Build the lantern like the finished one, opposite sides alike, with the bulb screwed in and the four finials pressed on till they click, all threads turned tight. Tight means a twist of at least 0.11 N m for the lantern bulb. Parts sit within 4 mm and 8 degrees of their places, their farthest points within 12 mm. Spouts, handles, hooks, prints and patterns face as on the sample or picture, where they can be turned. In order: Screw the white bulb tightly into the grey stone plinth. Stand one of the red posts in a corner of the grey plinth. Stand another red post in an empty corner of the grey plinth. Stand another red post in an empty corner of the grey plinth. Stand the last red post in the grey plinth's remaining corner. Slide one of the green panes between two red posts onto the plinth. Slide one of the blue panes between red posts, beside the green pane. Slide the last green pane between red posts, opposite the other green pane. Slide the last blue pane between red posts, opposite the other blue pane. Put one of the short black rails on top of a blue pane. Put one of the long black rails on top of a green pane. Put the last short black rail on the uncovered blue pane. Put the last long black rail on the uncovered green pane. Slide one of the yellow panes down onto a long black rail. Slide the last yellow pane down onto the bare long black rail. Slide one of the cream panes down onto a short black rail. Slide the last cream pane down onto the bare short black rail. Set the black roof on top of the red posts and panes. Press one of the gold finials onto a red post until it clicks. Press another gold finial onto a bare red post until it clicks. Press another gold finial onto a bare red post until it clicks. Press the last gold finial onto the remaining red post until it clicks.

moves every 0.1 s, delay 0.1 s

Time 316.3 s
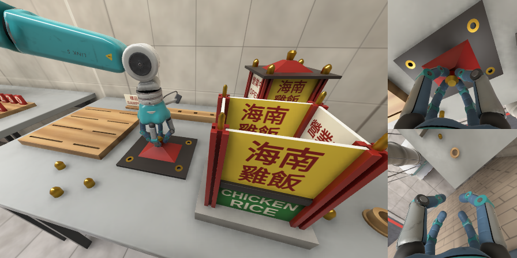C535 R609498250500600500598500483037t500475623i525500624m500525623r475500623e637445183 L472565328500600500600500505019t500516623i516500623m500483624r484500623e405491310 E515535

Lt500483492i479500487m500522487r524500487
Lt500479488i474500481m500527482r530500481
Lt500481489i475500483r528500482
Lm500526483
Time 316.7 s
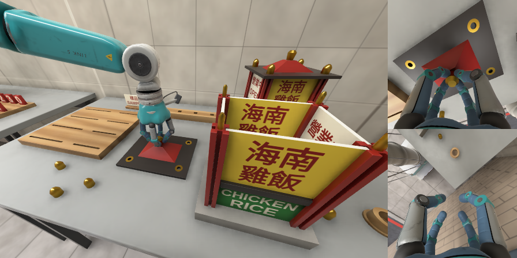C535 R609498250500600500598500483037t500475623i525500624m500525623r475500623e637445183 L472565328500600500600500505015t500513622i514500622m500485622r486500622e405491310 E515535

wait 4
L500497499
hold
hold
hold
L499490500
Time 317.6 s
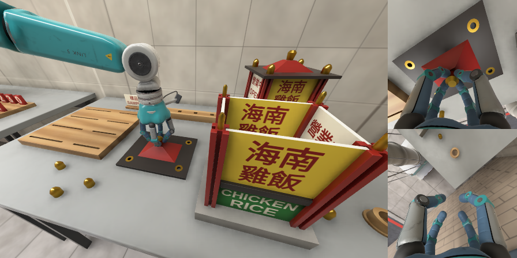C535 R609498250500600500598500483037t500475623i525500624m500525623r475500623e637445183 L472565328500600500600500505015t500513622i514500622m500485622r486500622e405491310 E515535

L499481500
L500469500
L500459499t500480487i474499482m501527482r529499480
L500451499t500478485i471499479m501530479r532499477
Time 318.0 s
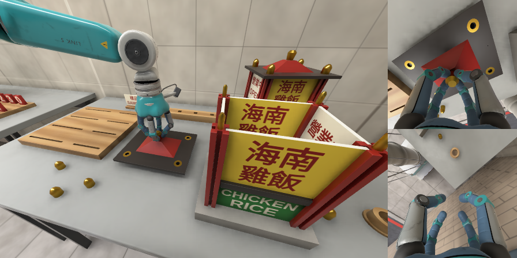C535 R609498250500600500598500483037t500475623i525500624m500525623r475500623e637445183 L472556328500600500600500505015t500513622i514500622m500485622r486500622e403484310 E515535

L500448499t500476483i469499476m501533475r534499473
L501446499t500475482i467499474m501534473r535499471e500469503
L502446499i468499474m501534473r535499471
L503447499i468499474r535499471
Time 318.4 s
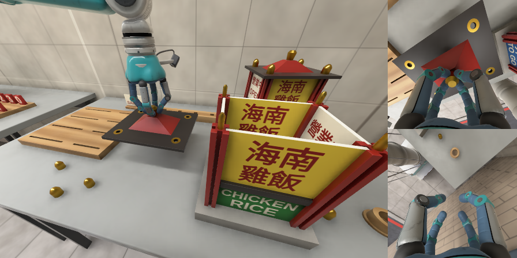C535 R609498250500600500598500483037t500475623i525500624m500525623r475500623e637445183 L473533328501600500600499505014t500513622i514500622m500485622r486500622e402472311 E515535

L504448498
L506448497500500501500
L510450496i468499475m501534474r535499471
L522459493
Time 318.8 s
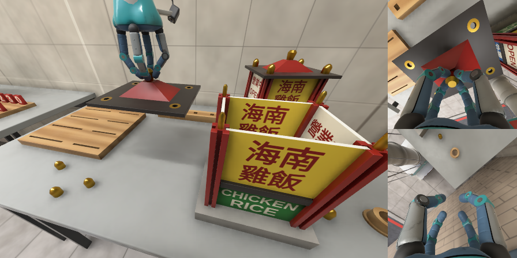C535 R609497250500600500598500483037t500475623i525500624m500525623r475500623e637445183 L475511327500600500600500505014t500513622i514500622m500485622r486500622e405461312 E515535

L533471490500501500500
L543484487
L548493486i468499475m501534474r535499471
L549497485i468499475m501534474r535499471
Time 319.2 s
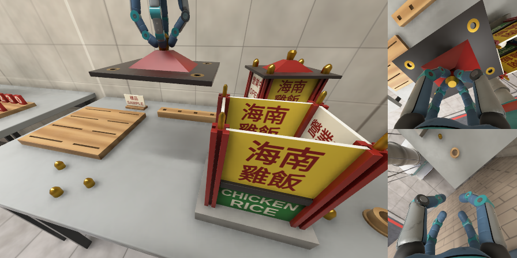C535 R609498250500600500598500483037t500475623i525500624m500525623r475500623e637445183 L491501323500600500600500504014t500513622i514500622m500485622r486500622e422457315 E515535

L549498485i468499475m501534474r535499471
L546498485i468499475m501534474r535499471
L541499486i468498476m501534474r535499471
L531500490i468498476m501534474r535499471
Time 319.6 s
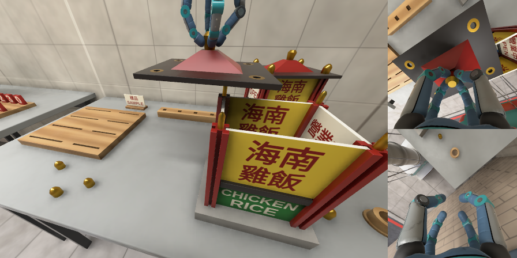C535 R609498250500600500598500483037t500475623i525500624m500525623r475500623e637445183 L511501317500600500600500504014t500513622i514500622m500485622r486500622e441457315 E515535

L520501494i468498476m501534474r535499471
L509500497t500475482i468498476m501534474r535498471
L502499498i468498476m501534474r536498471
Li468498476m502534474r536498471
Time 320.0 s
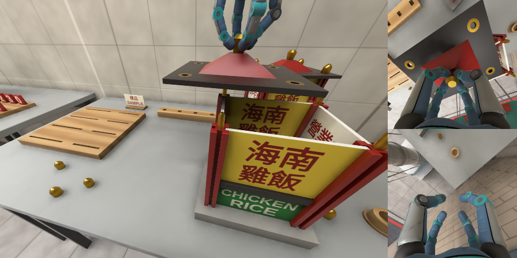C535 R609498250500600500598500483037t500475623i525500624m500525623r475500623e637445183 L519502314500600500600500504014t500513622i514500622m500485622r486500622e447457314 E515535

Li468498476m502534474r535498471
Li468498476m502534474r535498471
Li468498476m502534474r535498471
Li468498476m502534474r535498471
Li468498476m502534474r535498471
Li468498476m502534474r535498471
Li469498476m502534474r536498470
Lt501474481i469498476m502534474r536498470
Lt501474481i469498476m502534474r535498470
L501498496i469498476m502534474r535498470
L504498491i469498476m502534474r535498470
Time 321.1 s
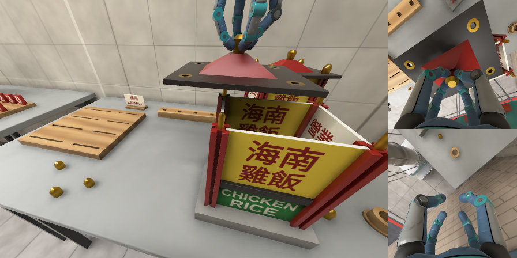C535 R609498250500600500598500483037t500475623i525500624m500525623r475500623e637445183 L519502314500600500600500504014t500513622i514500622m500485622r486500622e447457314 E515535

L508498483i469498476m502534473r535498470
L512498475499501500500i469498476m502534473r535498470
L515498469i469498476m502534473r535498470
L517498468499500499500t501474481i469498476m502534473r535498470
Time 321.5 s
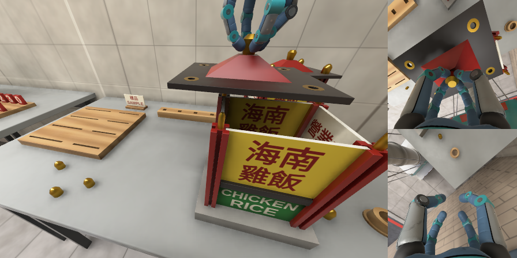C535 R609498250500600500598500483037t500475623i525500624m500525623r475500623e637445183 L523502306500600499600500503014t500513622i514500622m500485622r486500622e452457313 E515535

L515499470499500499500t501474481i469498476m502534473r535498470
L512500476t501474481i469497476m502534473r535498470
L508502483t501474481i469497476m502534473r535498470
L504506490499500500500t501474481i469497476m502534473r535498470
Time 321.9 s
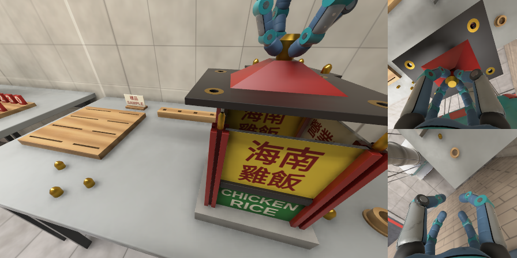C535 R609498250500600500598500483037t500475623i525500624m500525623r475500623e637445183 L529502296501600498600499503014t500513622i514500622m500485622r486500622e458456311 E515535

L502506495t501474481i469497476m502534473r535498470
Lt501474481i469497476m502534473r535498470
Lt501474481i469497476m502534473r535498470
Lt501474481i469497476m502534473r535498470
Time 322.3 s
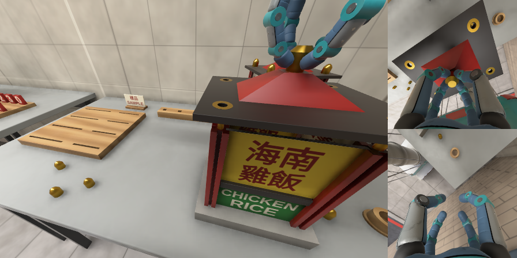C535 R609498250500600500598500483037t500475623i525500624m500525623r475500623e637445183 L530505293501600497600499503014t500513622i514500622m500485622r486500622e459458311 E515535

Lt501474481i469497476m502534473r535498470
L499499500t501474481i469497476m502534473r535498470
L500501499t501474481i469497476m502534473r535497470
L500503499t501474481i469497476m502534473r535497470
L500504499t501474481i469497476m502534473r535497470
L499504499t501474481i469497476m503534473r535497470
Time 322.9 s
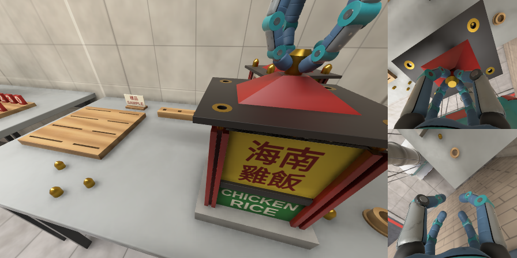C535 R609498250500600500598500483037t500475623i525500624m500525623r475500623e637445183 L530506293501600497600499503014t500513622i514500622m500485622r486500622e459459311 E515535

L500504499t501474481i469497476m503534473r535497470
L500504499t501474481i469497476m503534473r535497470
L500504499t501474481i469497476m503534473r535497470
L500504499t501474481i469497476m503534473r535497470
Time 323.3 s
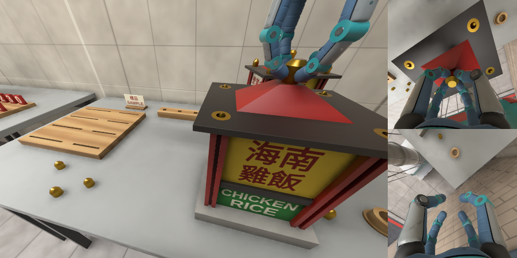C535 R609498250500600500598500483037t500475623i525500624m500525623r475500623e637445183 L530509293501600497600499503014t500513622i514500622m500485622r486500622e459460311 E515535

L500503499t501474481i469497476m503534473r535497470
L499503499t501474481i469497477m503534473r535497471
L499504500t501475481i469497477m503534473r535497471
L499504500t501475481i469497477m503534473r535497471
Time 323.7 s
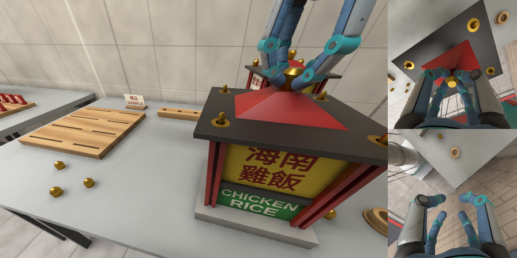C535 R609498250500600500598500483037t500475623i525500624m500525623r475500623e637445183 L530511293501600497600499503014t500513622i514500622m500485622r486500622e459461311 E515535

L500498499t501475481i469497477m503534473r535497471
Lt501475482i469497477m503534473r535497471
Lt501475482i469497477m503534473r535497471
Lt501475482i469497477m503534473r535497471
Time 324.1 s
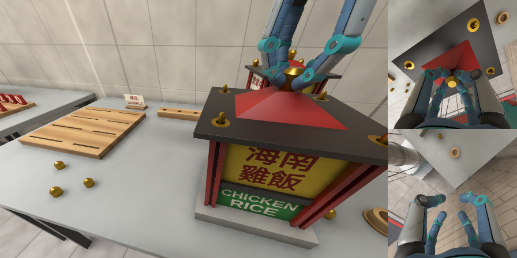C535 R609498250500600500598500483037t500475623i525500624m500525623r475500623e637445183 L530510293501600497600499503014t500513622i514500622m500485622r486500622e459461311 E515535

Lt501475482i469497477m503534473r535497471
Lt501475482i469497477m503534473r535497471
L499499500t501484490i479498488m502523486r524498485
Lt500497498i496500498m500505498r505500498
Lt500501500i501500500m500499500r499500500
Lt500502500i502500500m500498500r498500500
Lt500503500i503500500m500497500r497500500
Lt500506500i506500500m500494500r494500500
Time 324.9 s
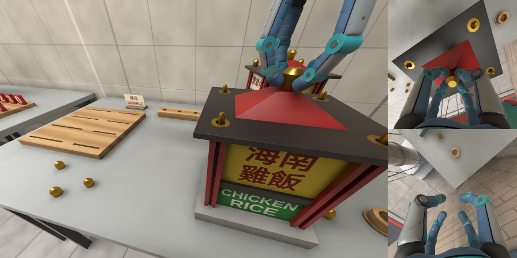C535 R609498250500600500598500483037t500475623i525500624m500525623r475500623e637445183 L530510293501600497600499503020t500516622i516500622m500483622r483500623e459461311 E515535

Lt500510500i510500500m500490500r489500499
Lm500492501r491500500
Lt500505501i506500501
Lt500502501r498500501
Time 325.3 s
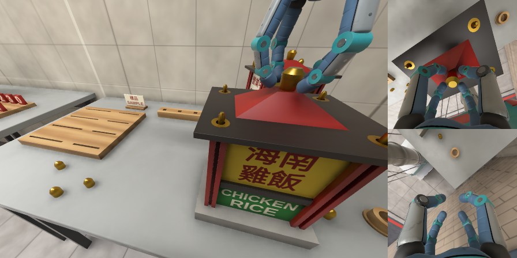C535 R609498250500600500598500483037t500475623i525500624m500525623r475500623e637445183 L530511293501600497600499503037t500525622i525500622m500475623r474500623e459461311 E515535

R500497499 L500496499
R499495499 L500488499
R499495499 L495480500t500503500i503500500m500497500r497500500
R498501499 L483474501501501500500
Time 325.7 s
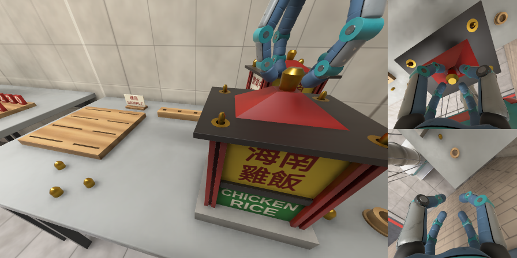C535 R608496249500600500598500483037t500475623i525500624m500525623r475500623e637445183 L529506293501600497600499503040t500527623i527500623m500473623r473500623e459459311 E515535

R498505499 L469474503501502500500t500503500m500497500
L456482504500503500500
L449494504500503500500
L447503504500503500500
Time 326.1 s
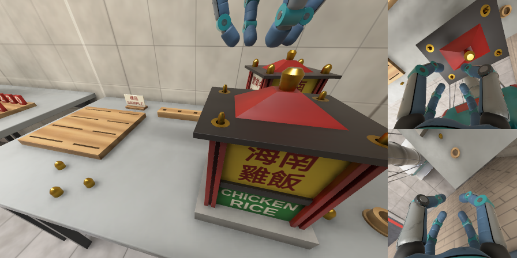C535 R608498249500600500598500483037t500475623i525500624m500525623r475500623e637445183 L513499295502600498600498499046t500530623i529500623m500470623r470500623e442455315 E515535

L448510504
R500499499 L450516504500502501500
L452520503500503501500
L453523503500504500500
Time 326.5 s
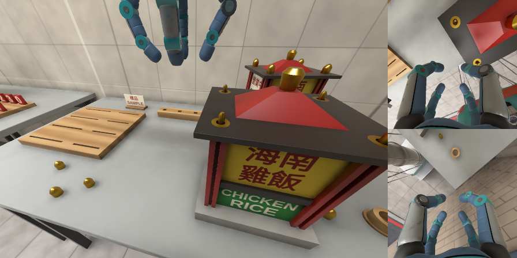C535 R608498249500600500598500483037t500475623i525500624m500525623r475500623e637445183 L491506297501600498600499496046t500530623i529500623m500470623r470500623e420460316 E515535

L454525503500504500500
L455527504500504500500
L457528503500503500500
L457529503501503501500
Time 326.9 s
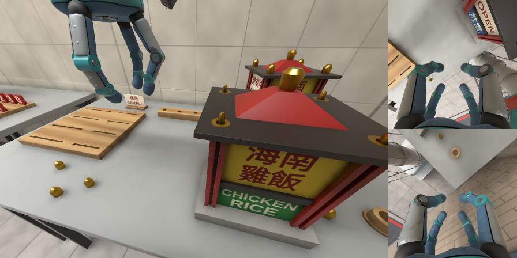C535 R608498249500600500598500483037t500475623i525500624m500525623r475500623e637445183 L471518299501600499600498490046t500530623i529500623m500470623r470500623e399467310 E515535

L457529503501503500500
L457529503500503500500
L457529503500503500500
L458529503500503500500
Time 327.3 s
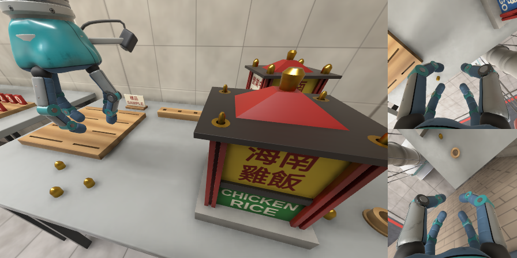C535 R608498249500600500598500483037t500475623i525500624m500525623r475500623e637445183 L452532300501600499599499486046t500530623i529500623m500470623r470500623e380470298 E515535

L458529503501503500500e466493467
L458529502501503500500
L459530500501503500500
L460532496500502500500
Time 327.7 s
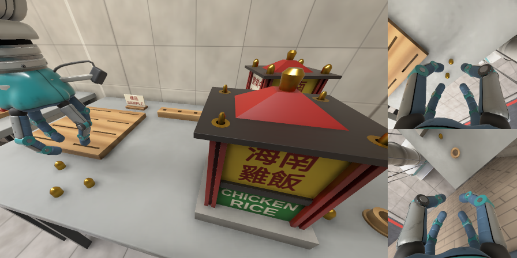C535 R608498249500600500598500483037t500475623i525500624m500525623r475500623e637445183 L433545301501600500598499481046t500530623i529500623m500470623r470500623e367468284 E515535

L464533491500501500500
L471532484
L479528481
L487521484
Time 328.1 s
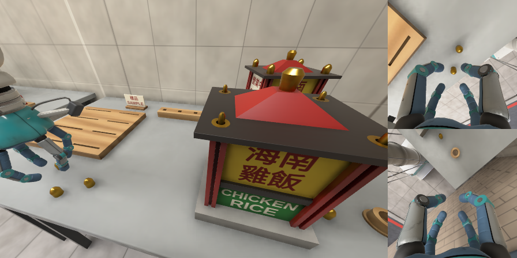C535 R608498249500600500598500483037t500475623i525500624m500525623r475500623e637445183 L420559295500600500598500479046t500530623i529500623m500470623r470500623e361468275 E515535

L492513489
L497505495
hold
hold
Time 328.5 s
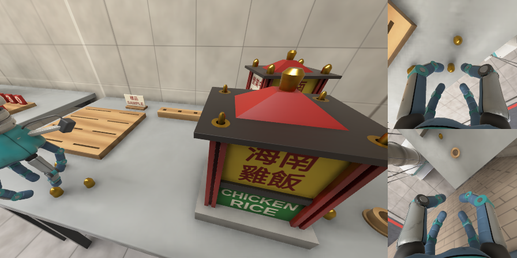C535 R608498249500600500598500483037t500475623i525500624m500525623r475500623e637445183 L418563292500600500598500479046t500530623i529500623m500470623r470500623e360469274 E515535

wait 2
L499505500
L497511500t500495500i495500500m500505500r504500500
L497517500r505500500
L498520501t500494500i495500500m500506500r505500500
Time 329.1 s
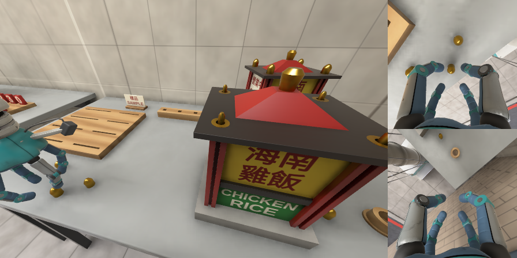C535 R608498249500600500598500483037t500475623i525500624m500525623r475500623e637445183 L417567293500600500598500479042t500527623i528500623m500472623r472500623e361472275 E515535

L498518500t500498499i498500499m500502499r502500499
L499513500t500492497i489500496m500511496r510500496
L500507499t500499500i498500500m500502500r502500500
Lt500495499i493500498m500508498r507500498
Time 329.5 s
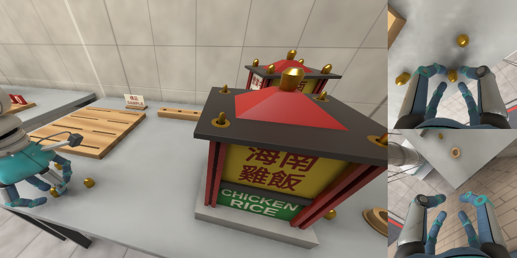C535 R608498249500600500598500483037t500475623i525500624m500525623r475500623e637445183 L417574293500600500598500479028t500521622i520500622m500479622r479500621e361477275 E515535

L500499500t500491496i487500494m500514494r514500494
Lt500498501i499500501m500501501r501500501
Lt500499502i501500503m500500503r499500503
Lt500500501i499500500m500501500r501500500
